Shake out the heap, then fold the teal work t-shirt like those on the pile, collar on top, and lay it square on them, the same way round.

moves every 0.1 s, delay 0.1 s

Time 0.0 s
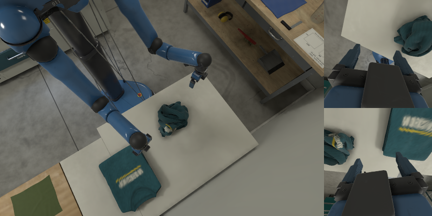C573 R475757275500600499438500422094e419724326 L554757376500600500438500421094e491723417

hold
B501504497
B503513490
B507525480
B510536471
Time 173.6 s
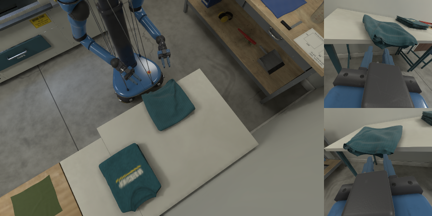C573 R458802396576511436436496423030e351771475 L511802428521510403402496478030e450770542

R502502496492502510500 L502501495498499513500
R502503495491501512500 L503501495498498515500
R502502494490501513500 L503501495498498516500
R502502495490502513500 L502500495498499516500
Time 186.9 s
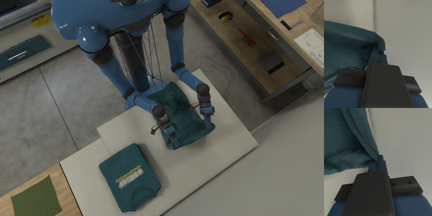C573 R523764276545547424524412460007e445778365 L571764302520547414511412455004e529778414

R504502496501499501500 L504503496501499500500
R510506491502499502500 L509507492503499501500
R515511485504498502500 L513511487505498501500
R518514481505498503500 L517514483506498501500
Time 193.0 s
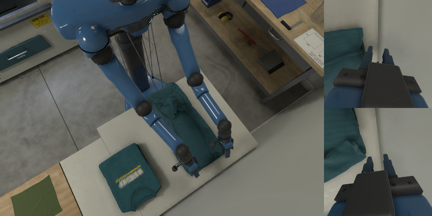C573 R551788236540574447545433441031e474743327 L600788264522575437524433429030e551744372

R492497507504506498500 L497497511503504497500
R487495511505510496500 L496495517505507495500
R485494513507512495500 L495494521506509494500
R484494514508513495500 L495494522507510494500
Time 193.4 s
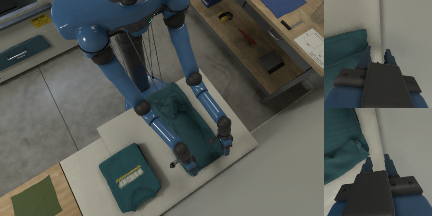C573 R547786239538576447535436432041e472748329 L599786269521577439515436424040e550748375

R484495514508513495500 L495496522507510493500
R485496515509513496500 L495496521507510493500
R485496514509513496500 L494496521507510494500
R485496514508513495500 L494496521507510494500
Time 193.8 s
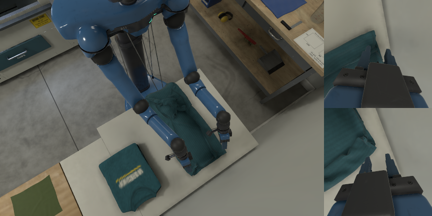C573 R540784246533581451513445418041e468754333 L596784280520581445494445417040e548755381

R486497515508513495500 L494497521507510493500
R486498515509513495500 L494497520507510493500
R487498514509513495500 L493498519507510494500
R487499514508513496500 L493499518507510494500
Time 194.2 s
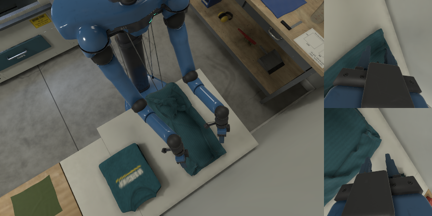C573 R534783252531584455494454411041e466758336 L594783288521584450478454414040e546758384

R488499514508513496500 L493500518507510494500
R488500515509513496500 L493500517506510495500
R489500514508514495500 L492500517505510496500
R490500514508514495500 L492500516505511497500
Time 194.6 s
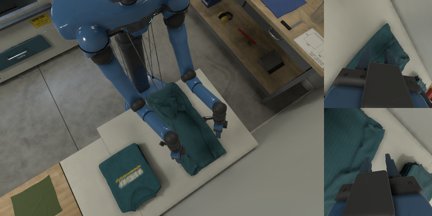C573 R528783259528587460469468410041e463761339 L590783297520587455459466415040e544763388

R490501515508513496500 L491501515505511498500
R491501515508513496500 L492500515504511499500
R492502515509513496500 L492501516504511499500
R492501515509513496500 L492502515504512499500
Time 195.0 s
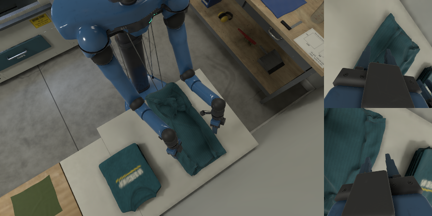C573 R524783265526590465452481415041e461763340 L587783303516589457446472421040e543765391

R493501516508513496500 L491502515504512499500
R493502516508513496500 L491502515504511498500
R494503516508513496500 L491502514504511498500
R494503516508514496500 L491502514504511499500
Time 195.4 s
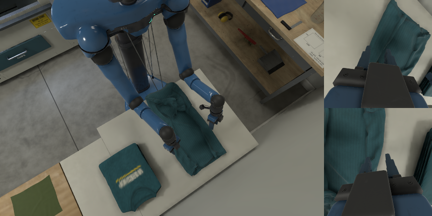C573 R521784273526592472432496426041e459766343 L583784311510591461430479432040e542767395

R495503517508514496500 L491503514504511499500
R496503517508513496500 L491504514504511498500
R496503516508512496500 L491504513504511498500
R497503514507510496500 L492503510503509499500
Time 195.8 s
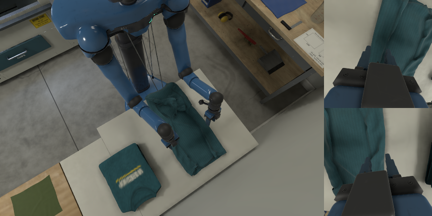C573 R519786280526594478419509442041e457768346 L579786317506593465419484444040e540769398

R498502509505508497500 L494502507502507500500
R499501505 L497501504
L499500501501501500500
L500500500
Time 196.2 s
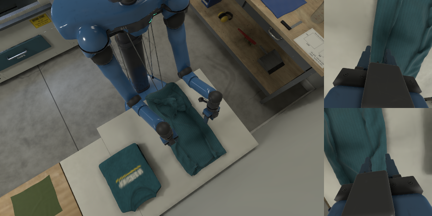C573 R518786283528594480415514449041e456769347 L577786319504594466415485449040e540770399

hold
hold
hold
R502503502500500501500 L497503498501500499500
R505508505500500502500 L494507496501500498500
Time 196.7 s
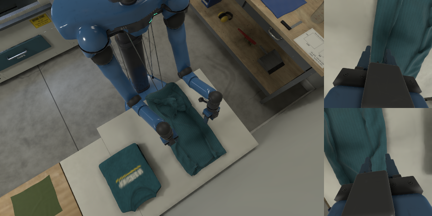C573 R519787283527594480415513449041e456769347 L577787318505594467415487449040e539770398

R508512509499500503500 L491512495502500498500
R510514512499500504500 L490515494503500497500
R510516512498500504500 L489516492503500497500
R510517511498500505500 L489516493503500497500
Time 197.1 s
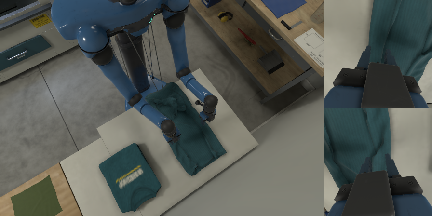C573 R523793288522595478415508448041e458770351 L572793315508595471415492449040e536770398

R509518510498500506500 L491518494504500496500
R508519508498500505500 L492520495505500495500
R505521505500500504500 L495521497
R503521503 L497521498501500500500
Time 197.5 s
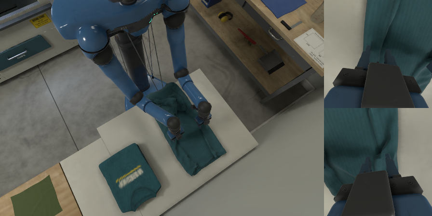C573 R526801291515596477414500448041e459770353 L569801313514596477414500449040e534771397

R503518502 L499517499
R502513502501500500500 L499512500501500500500
R500506501 L499506501
hold
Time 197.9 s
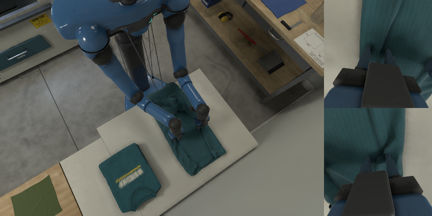C573 R527808292513597478414500448041e459770354 L569808313513597478414500448040e533771398

L500500500
hold
R500500500500500500460 L500500500500500500490
L500499500500500500490
L500499500500500500490
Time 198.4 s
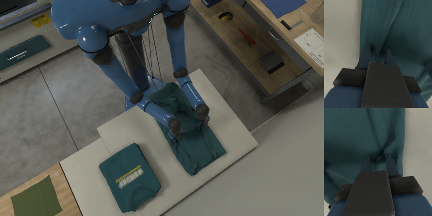C573 R527808292513597478414500448041e459770354 L569808313514597478414500448040e533771398

hold
L500500500500500500490
L500500500500500500470
hold
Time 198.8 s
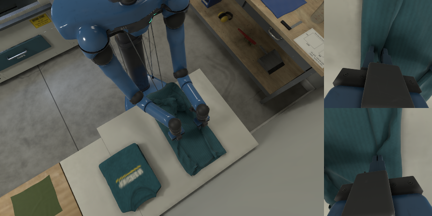C573 R527808292513597478414500448002e459770354 L569808313514597478414500448010e533771398

hold
hold
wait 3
R501497501500500499500 L499497500499500501500
R502493501501500498500 L499494500498500503500
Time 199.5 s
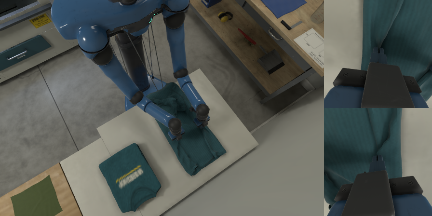C573 R527808292514597478414501448002e459770354 L568807313513597477414499448004e533771398

R504490501503500496500 L498491499498500504500
R507488501504500495500 L497489497497500505500
R511490502504500493500 L496491496496500507500
R514495504504500492500 L494496496495500508500
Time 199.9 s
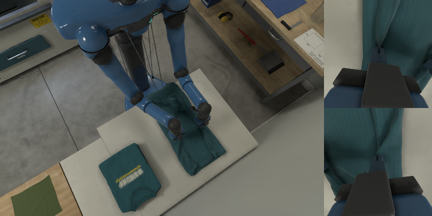C573 R530804292520596482415508449002e460770353 L567804312507596474415492448003e534771398

R515499505504500492500 L494499496495500508500
R514502505504500493500 L494501496496500507500
R511503504503500495500 L495502497497500505500
R507503503502500497500 L497502498498500503500
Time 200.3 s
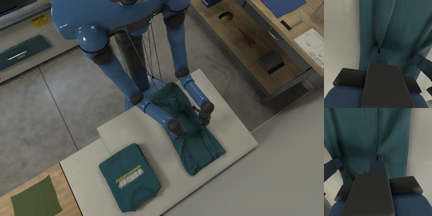C573 R536804294531594488416521450002e460769352 L565804310496594467416479449003e535771399

R504501502
L499500500
hold
hold
hold
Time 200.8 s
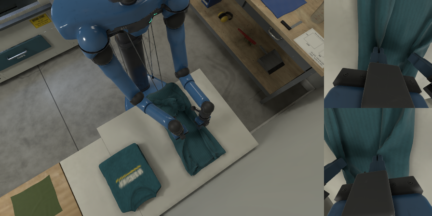C573 R537804295532594489416522450002e460769352 L564804310495594467417477450003e535771399

R500504500 L499504500
R501507501 L498507499
R501505501 L499505499
hold
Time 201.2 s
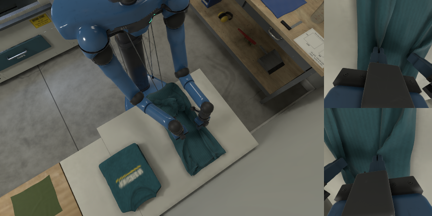C573 R538806295532594489416522450002e460769352 L564806309495594467417477450003e535771399

hold
hold
hold
R500500500500500500532 L500500500500500500531
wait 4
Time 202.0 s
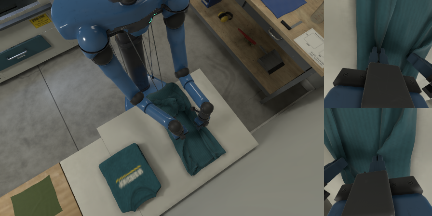C573 R538806295531594489416522450008e460769352 L564806309495594467417477450022e535771399

hold
hold
hold
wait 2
R500490501500500500512 L499490500500500500512
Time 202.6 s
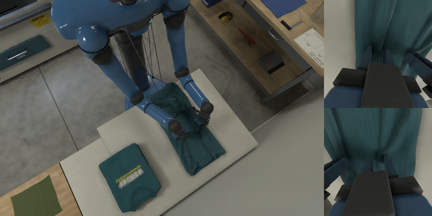C573 R538806295532594489416522450034e460769352 L564806309495594467417477450034e535771399

R501479500 L499479500
R502471495497500500500 L503471496498499497500
R501469487493501500500 L508468491497499494500
R501473473491501500500 L517473484496499492500
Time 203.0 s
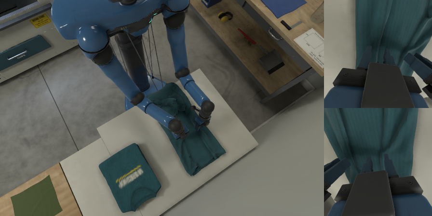C573 R538799294532594487416521449034e462768351 L564798309497594465417478449043e535770398

R502481461490501500500 L526481478495499491500
R503488455490501500500 L530488474496499491500
R504491453490501500500 L531491473496498491500
R504494453489502500500 L532493472495498491500
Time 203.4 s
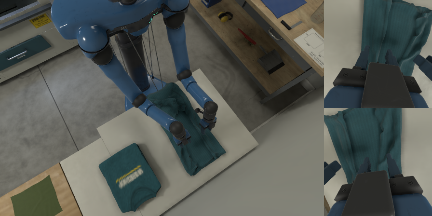C573 R539789276531591471416513448046e466762343 L576789298511591459415487449046e540764389

R506496454489501499500 L532496471494499490500
R508500454489501499500 L531500470494499491500
R509504455490501498500 L531504469494500492500
R511508456490500498500 L530508468493500492500
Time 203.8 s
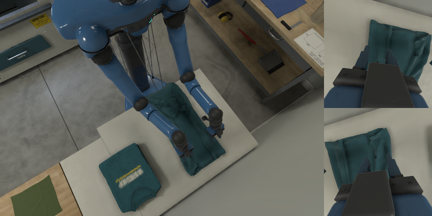C573 R542788255531585457415505448046e470755335 L590788285523585452415494448046e544757382

R512511458490500498500 L528512469493499492500
R510511468492500498500 L522512475495499493500
R507509479494501499500 L515509483497500495500
R503505490 L507505492498500497500
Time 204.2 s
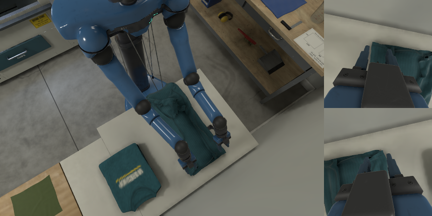C573 R547793239533578447415501448046e474747329 L601793272532578446414499448046e548750375

R501501498
hold
hold
R500501501
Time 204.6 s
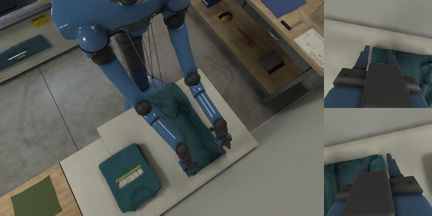C573 R547794238533577445414500448046e474746328 L602794271533577445415500448046e548750375

R500506500e499507501 L500505499e500505500
R500512500e499514501 L500513500e500513500
R500517500e499519501 L500517500e500518500
R500516500e499518501 L500515500e500517500
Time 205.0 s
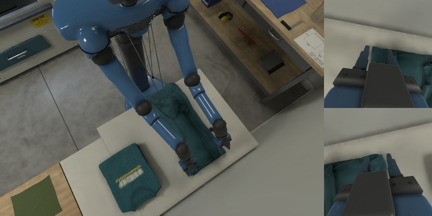C573 R547797238533577445414500448046e474749329 L602797271533577445415500448046e548752375

R500510500e499511501 L500509500e500510500
hold
hold
hold
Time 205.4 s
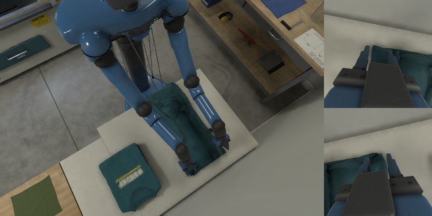C573 R547801237533577445414500448046e474754329 L602801271533577445415500448046e548757375

hold
hold
R501502497 L502503496
R503504493499499500500 L505505493
